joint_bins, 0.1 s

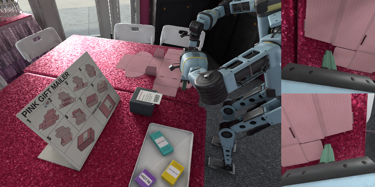R joints 90 44 -89 108 66 -80 59, 448 -201 10, 1 0 -100, 12 -99 0, 0. L joints 83 46 -83 117 62 -85 78, 401 193 13, -1 0 -100, 13 -99 0, 0. Torso joints 412. Base. Camera 299 1027 669, 31 -69 -66, -91 -40 -1

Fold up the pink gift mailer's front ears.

128 127 128 127 128 128 128 0 128 128 128 127 128 128 128 1 128 128 128 128
